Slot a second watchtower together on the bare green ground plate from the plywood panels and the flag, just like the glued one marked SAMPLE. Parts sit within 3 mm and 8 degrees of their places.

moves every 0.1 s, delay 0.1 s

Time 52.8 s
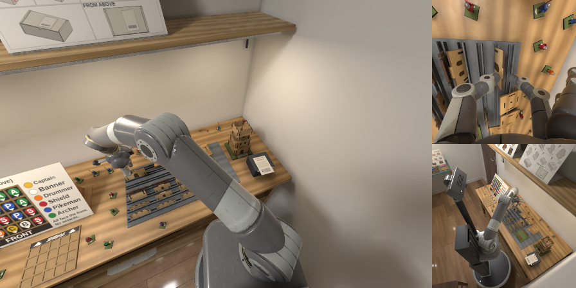C550 R384680358495599513461486591015t500480676i530624657m500518679r470624657e468568311

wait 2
R500500499
hold
R500501500
R501507500
R501514500
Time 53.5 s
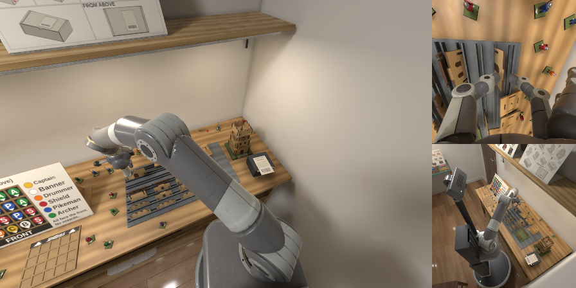C550 R383681358494599514461485591015t500480676i530624657m500518679r470624657e468569311

R500516500
R500513499
R502506495
R504501491t500505500m500495500
R505498490t500506500m500494500
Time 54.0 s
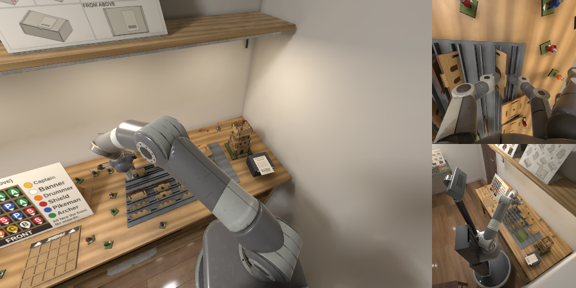C550 R384688358494599513461485591015t500480676i530624657m500518679r470624657e466571312

R504498492t500506500m500494500
R502499496500501500500t500506499m500494499
Rt500506500m500494500
Rt500503499m500496498
Rt500507497i500496504m500488495r500496504
